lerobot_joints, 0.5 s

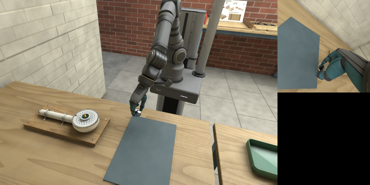R joints 41 15 43 112 -50 30 59, 526 -34 73, 0 0 -100, 93 -37 0, 14, tips 13 21 104, 13 58 105, 6 37 53. Torso joints 494. Base. Camera 972 146 518, -75 -30 -59, -39 92 3
{"j1.pos": 40.5, "j2.pos": 15.3, "j3.pos": 43.5, "j4.pos": 112.0, "j5.pos": -50.0, "j6.pos": 29.9, "j7.pos": 58.7, "grip.pos": 18, "thumb_x.pos": 12.6, "thumb_y.pos": 20.9, "thumb_z.pos": 104.5, "index_x.pos": 13.4, "index_y.pos": 58.0, "index_z.pos": 105.1, "middle_x.pos": 5.6, "middle_y.pos": 37.3, "middle_z.pos": 52.8, "t1.pos": 494.0, "forward.pos": 0.0, "left.pos": 0.0, "turn_left.pos": 0.0}

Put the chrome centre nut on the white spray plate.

{"j1.pos": 57.0, "j2.pos": 27.2, "j3.pos": 54.8, "j4.pos": 95.0, "j5.pos": -37.2, "j6.pos": 34.3, "j7.pos": 22.0, "grip.pos": 0, "thumb_x.pos": 13.8, "thumb_y.pos": 34.4, "thumb_z.pos": 101.4, "index_x.pos": 14.8, "index_y.pos": 44.8, "index_z.pos": 101.7, "middle_x.pos": 5.6, "middle_y.pos": 36.9, "middle_z.pos": 53.4, "t1.pos": 494.4, "forward.pos": 0.0, "left.pos": 0.0, "turn_left.pos": 0.0}
